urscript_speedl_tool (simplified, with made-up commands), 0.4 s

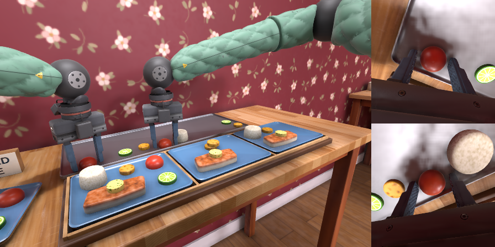R -74 237 558, 0 100 0, 97 0 23, 53. L -265 236 452, 0 100 0, 71 0 70, 53. Camera 1115, -1 31 95, 100 5 0

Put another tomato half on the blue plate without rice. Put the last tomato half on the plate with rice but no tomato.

right: speedl(in_tool([0.001, -0.001, 0.001, 0.00, 0.00, -0.02]), a=5)
right: rq_move(166)
left: speedl(in_tool([-0.001, 0.002, 0.000, 0.00, 0.00, 0.00]), a=5)
left: rq_move(166)
